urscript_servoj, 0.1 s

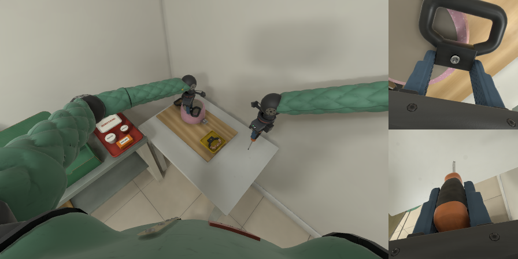R joints 94 54 -125 121 74 -62 -148, 609 -263 1003, 0 0 -100, 63 -78 0, 29. L joints 60 26 -82 74 -115 78 -54, 864 96 885, 0 0 -100, -97 23 0, 45. Torso joints 912. Base. Head 5 53. Camera 140 3 1662, 58 5 -81, 8 -100 0
servoj([1.6330, 0.9343, -2.1756, 2.1053, 1.2903, -1.0762, -2.5861]) # right
rq_move(188) # right
servoj([1.0536, 0.4469, -1.4244, 1.2988, -2.0088, 1.3636, -0.9344]) # left
rq_move(150) # left
set_torso([0.912])
set_base([0.000, 0.000, 0.0000])
set_head([0.0817, 0.9337])

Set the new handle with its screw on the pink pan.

rq_move(255) # right
servoj([1.0796, 0.3639, -1.4703, 1.2604, -1.9981, 1.3564, -1.1657]) # left
rq_move(173) # left
set_base([0.000, 0.000, -0.0004])
set_head([0.0805, 0.9324])
